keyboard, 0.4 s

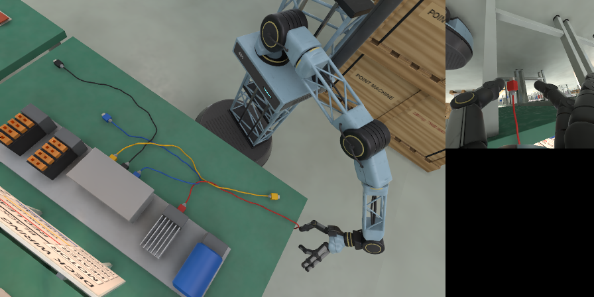R 621 1123 78, -73 68 6, -23 -17 -96, 59, tips 0 -42 176, 30 124 157, 0 40 178, -30 125 157. Base. Camera 1825, 19 90 40, 98 -21 0

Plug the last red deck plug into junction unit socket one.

> f11
